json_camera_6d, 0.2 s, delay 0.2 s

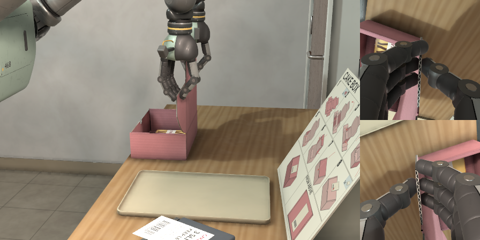R -2 -68 1253, -1 95 30, -92 -13 37, 0, tips 0 -10 144, 23 4 146, 0 5 146, -23 5 146. L 42 -153 1528, -2 95 31, 99 -2 11, 0, tips 0 8 144, 23 0 145, 0 -6 147, -23 -6 146. Base. Camera 508, -2 -95 -30
{"right": {"position": [-0.002, -0.068, 1.253], "rotation": [-0.389, 0.270, -0.881, -0.921, -0.128, 0.367], "gripper": 0.000, "thumb": [0.000, -0.010, 0.144], "index": [0.023, 0.004, 0.146], "middle": [0.000, 0.005, 0.146], "ring": [-0.023, 0.005, 0.146]}, "left": {"position": [0.042, -0.153, 1.528], "rotation": [-0.108, -0.313, 0.943, 0.994, -0.017, 0.109], "gripper": 0.000, "thumb": [0.000, 0.008, 0.144], "index": [0.023, 0.000, 0.145], "middle": [0.000, -0.006, 0.147], "ring": [-0.023, -0.006, 0.146]}, "base": [0.000, 0.000, 0.000]}

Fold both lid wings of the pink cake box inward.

{"right": {"position": [-0.008, -0.070, 1.260], "rotation": [-0.655, 0.223, -0.722, -0.756, -0.198, 0.625], "gripper": 0.000, "thumb": [0.000, 0.013, 0.130], "index": [0.023, -0.008, 0.140], "middle": [0.000, -0.007, 0.140], "ring": [-0.023, -0.007, 0.140]}, "left": {"position": [0.034, -0.153, 1.523], "rotation": [-0.411, -0.287, 0.865, 0.912, -0.122, 0.393], "gripper": 0.000, "thumb": [0.000, -0.015, 0.131], "index": [0.023, 0.006, 0.142], "middle": [0.000, 0.012, 0.138], "ring": [-0.023, 0.005, 0.141]}, "base": [0.000, 0.000, 0.000]}
